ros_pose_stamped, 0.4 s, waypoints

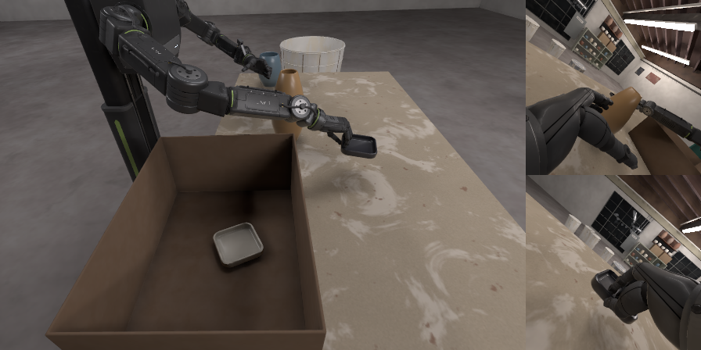R 718 -279 105, 36 11 -93, 93 9 37, 0, tips 14 34 103, 18 46 106, 2 43 104, -11 39 102, -23 42 92. L 421 73 215, -11 -99 -9, -99 11 2, 81, tips 13 10 103, 18 -89 104, 3 -89 105, -11 -90 102, -24 -88 86. Camera 543 -1051 572, -8 78 -62, 100 7 -4
right_pose: {position: {x: 0.7184, y: -0.2794, z: 0.1049}, orientation: {x: 0.654, y: 0.733, z: 0.161, w: 0.099}}
right_gripper: {position: 0.0000}
right_thumb: {thumb_x: 0.0140, thumb_y: 0.0335, thumb_z: 0.1031}
right_index: {index_x: 0.0180, index_y: 0.0463, index_z: 0.1057}
right_middle: {middle_x: 0.0015, middle_y: 0.0425, middle_z: 0.1041}
right_ring: {ring_x: -0.0108, ring_y: 0.0395, ring_z: 0.1018}
right_little: {little_x: -0.0234, little_y: 0.0420, little_z: 0.0918}
left_pose: {position: {x: 0.4215, y: 0.0726, z: 0.2151}, orientation: {x: 0.497, y: -0.545, z: 0.447, w: 0.506}}
left_gripper: {position: 0.0806}
left_thumb: {thumb_x: 0.0126, thumb_y: 0.0103, thumb_z: 0.1033}
left_index: {index_x: 0.0178, index_y: -0.0890, index_z: 0.1043}
left_middle: {middle_x: 0.0033, middle_y: -0.0895, middle_z: 0.1053}
left_ring: {ring_x: -0.0106, ring_y: -0.0901, ring_z: 0.1021}
left_little: {little_x: -0.0236, little_y: -0.0879, little_z: 0.0857}

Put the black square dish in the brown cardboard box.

right_pose: {position: {x: 0.7162, y: -0.2967, z: 0.1221}, orientation: {x: 0.653, y: 0.733, z: 0.162, w: 0.101}}
right_thumb: {thumb_x: 0.0147, thumb_y: 0.0655, thumb_z: 0.0840}
right_index: {index_x: 0.0153, index_y: 0.0212, index_z: 0.0916}
right_middle: {middle_x: 0.0039, middle_y: 0.0338, middle_z: 0.0989}
right_ring: {ring_x: -0.0088, ring_y: 0.0342, ring_z: 0.0995}
right_little: {little_x: -0.0235, little_y: 0.0428, little_z: 0.0918}
left_pose: {position: {x: 0.4212, y: 0.0726, z: 0.2152}, orientation: {x: 0.496, y: -0.545, z: 0.448, w: 0.506}}
